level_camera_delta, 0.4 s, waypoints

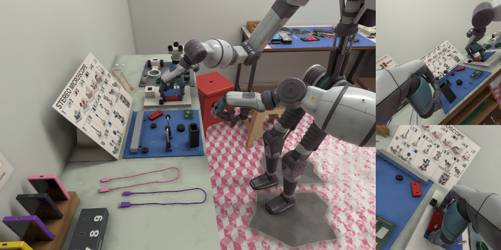R -87 636 968, -2 100 -1, -100 -2 -5, 44, tips 21 11 153, 22 96 155, 9 55 79. L 125 532 647, -42 91 8, 89 42 -18, 0, tips 24 -48 133, 28 -65 135, 9 -55 85. Base. Camera 1478, 0 65 76, 100 1 0

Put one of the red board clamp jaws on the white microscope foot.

R500499500500500500502t500499500i500501500m500499501 L500500500t500498500i500502500m500500500 B500500500
